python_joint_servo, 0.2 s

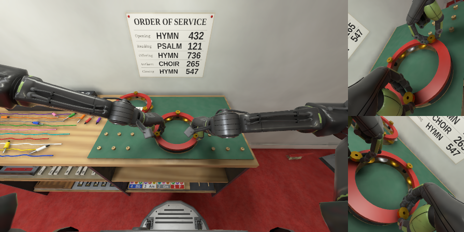R joints 95 46 -104 133 48 -71 83, 408 -102 73, 0 2 -100, 97 25 0, 19, tips 15 31 124, 24 64 125, 7 64 125, -9 41 57, -21 41 52. L joints 121 36 -134 125 58 -31 63, 420 80 74, 0 1 -100, -73 68 0, 18, tips 16 -30 124, 24 -63 125, 6 -63 125, -10 -43 56, -22 -42 51. Torso joints 347. Base. Head 0 46. Camera 103 1 517, 70 0 -72, 0 -100 0
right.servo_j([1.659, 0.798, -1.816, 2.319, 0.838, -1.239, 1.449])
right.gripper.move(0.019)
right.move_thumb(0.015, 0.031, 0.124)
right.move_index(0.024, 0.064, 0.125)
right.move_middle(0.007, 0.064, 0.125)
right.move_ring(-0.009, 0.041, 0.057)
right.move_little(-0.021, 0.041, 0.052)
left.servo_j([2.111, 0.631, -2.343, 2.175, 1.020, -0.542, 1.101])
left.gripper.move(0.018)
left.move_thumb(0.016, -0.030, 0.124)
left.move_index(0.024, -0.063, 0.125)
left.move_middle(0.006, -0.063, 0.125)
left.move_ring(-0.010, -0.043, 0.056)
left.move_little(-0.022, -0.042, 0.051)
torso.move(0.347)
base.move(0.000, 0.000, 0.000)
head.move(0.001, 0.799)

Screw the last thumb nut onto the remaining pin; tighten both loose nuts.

right.servo_j([1.647, 0.754, -1.804, 2.318, 0.828, -1.337, 1.565])
right.gripper.move(0.004)
right.move_thumb(0.017, 0.044, 0.120)
right.move_index(0.023, 0.057, 0.123)
right.move_middle(0.006, 0.058, 0.123)
right.move_ring(-0.010, 0.042, 0.056)
left.servo_j([2.146, 0.609, -2.410, 2.137, 1.122, -0.411, 0.930])
left.gripper.move(0.003)
left.move_thumb(0.016, -0.043, 0.121)
left.move_index(0.023, -0.058, 0.124)
left.move_middle(0.006, -0.057, 0.123)
left.move_ring(-0.011, -0.042, 0.056)
left.move_little(-0.021, -0.041, 0.052)
torso.move(0.348)
